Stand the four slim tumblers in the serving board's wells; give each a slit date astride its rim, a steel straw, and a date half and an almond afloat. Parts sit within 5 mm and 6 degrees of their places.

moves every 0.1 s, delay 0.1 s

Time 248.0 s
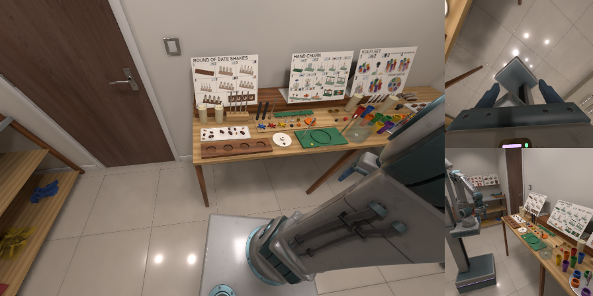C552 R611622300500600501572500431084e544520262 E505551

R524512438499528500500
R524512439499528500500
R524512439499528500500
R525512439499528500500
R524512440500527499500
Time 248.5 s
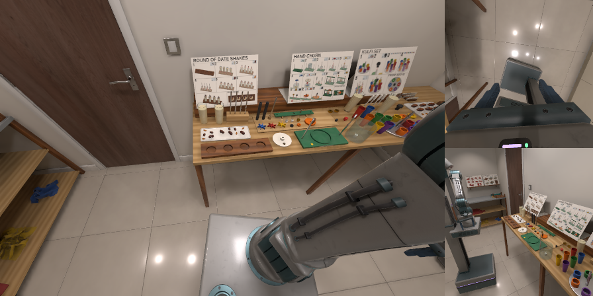C552 R624629267499600500528500404084e550521263 E505551

R523512443500526499500
R519510453499521500500
R514507467499515500500
R508503482499508500500
hold
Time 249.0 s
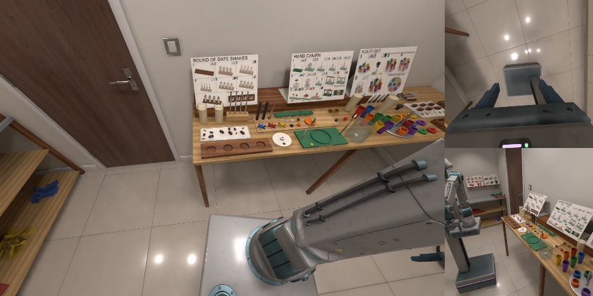C552 R633634243500600500490500401084e565524266 E505551

hold
R500500501500500499500
hold
hold
B501500503
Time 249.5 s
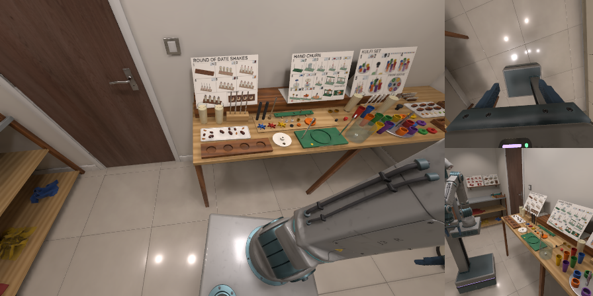C552 R634634242500600500488500401084e566524266 E505551

B502500509
B503500516
B504500522
B505500527
B506500533
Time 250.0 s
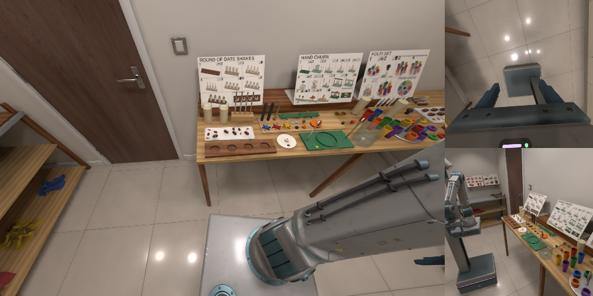C552 R634634242500600500489500401084e566524265 E505551

R500500501 B507500538
B508500543
B509500548
B510501553
B510501558
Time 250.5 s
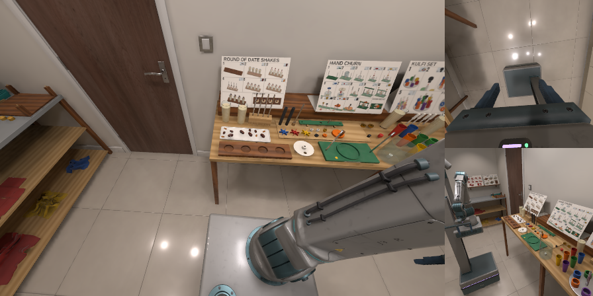C552 R634634243500600500489500401084e566524265 E505551

B511501562
B512501565
B514501569
R500500501 B514501573
B514501577
